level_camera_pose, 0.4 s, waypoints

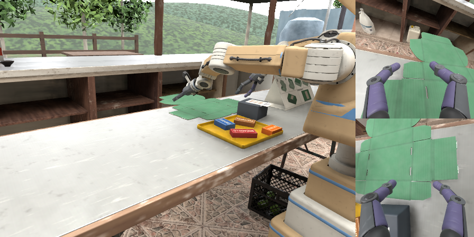R 373 305 1368, -54 82 18, 69 31 65, 81, tips 0 -49 146, 0 49 147. L 27 310 1276, -45 53 72, 69 -30 65, 65, tips 0 41 145, 0 -40 146. Base. Camera 1183, 1 32 95, 100 -4 0
R593576592446582518569531565081t500500500i500500500 L507578569455553572569470565065t500500500i500500500 B500500500

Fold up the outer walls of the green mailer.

R593578592446583518569531565082t500499500 L507579569455553572569470565065t500501501
